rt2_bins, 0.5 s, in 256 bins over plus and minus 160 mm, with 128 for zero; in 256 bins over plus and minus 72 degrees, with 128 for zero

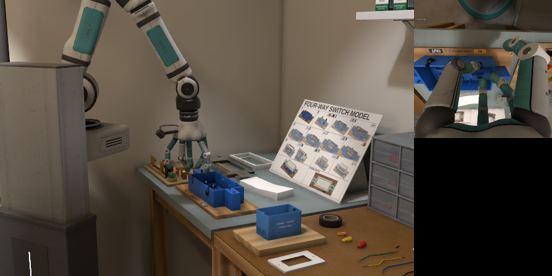R 283 -256 92, 6 0 -100, 100 4 6, 26, tips 0 -21 147, 65 -21 147, 12 17 146, -12 17 147, -65 -21 147. Base. Camera -1103 -1153 521, 84 51 -20, 52 -86 -1

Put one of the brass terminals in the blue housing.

0 181 207 132 124 125 215 213 128 128 128 115 133 128 128 128 128 128 128 128 141 132 128 128 128 128
